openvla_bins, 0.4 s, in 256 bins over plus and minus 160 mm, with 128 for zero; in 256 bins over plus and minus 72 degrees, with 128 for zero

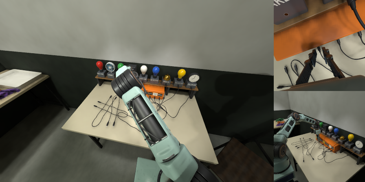R -53 16 895, 5 61 79, 96 20 -22, 26. Base. Camera 1512, 0 -73 -69

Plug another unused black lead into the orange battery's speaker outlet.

135 101 50 128 155 153 47 128 128 128
